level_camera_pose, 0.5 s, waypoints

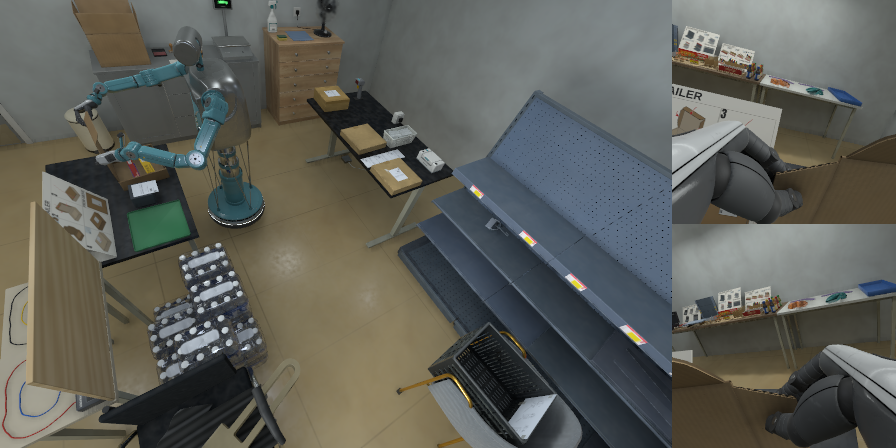R -1247 1084 1386, 36 57 -73, -90 0 -44, 0, tips 15 40 124, 22 52 125, 4 55 125. L -1041 1084 1126, -63 57 52, 64 0 77, 0, tips 15 -40 124, 21 -52 125, 5 -55 125. Base. Camera 2104, 13 78 61, 99 -16 0
R188771597536557427410500456000t500500500i500500500m500500500 L240771532437557552564500577000t500500500i500500500m500500500 B500500500

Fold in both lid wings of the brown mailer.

R189771597516554417402500481000t506540477i497477486m501485492 L240771532423554534541500591000t505464479i498525486m501513493
